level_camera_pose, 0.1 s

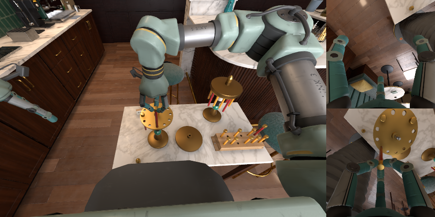R -28 350 301, 0 100 0, 93 0 38, 13, tips 0 -14 146, 12 7 146, -13 8 146. L -415 299 207, 0 100 0, 100 0 6, 142, tips 0 82 147, 71 -41 147, -71 -41 147. Base. Camera 759, 0 76 64, 100 0 0
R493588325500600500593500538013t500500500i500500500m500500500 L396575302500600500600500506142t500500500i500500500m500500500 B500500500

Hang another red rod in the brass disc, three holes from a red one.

R493600325500600500593500538000t500511494i485493492m515491491
